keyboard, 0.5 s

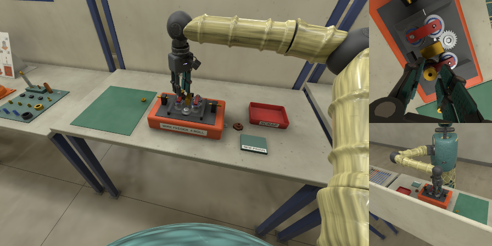R -14 377 597, 0 100 0, -82 0 -57, 32. Base. Head -7 44. Camera 530, 0 70 72, 100 0 0

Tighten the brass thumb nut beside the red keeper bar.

> r1 q10 x17
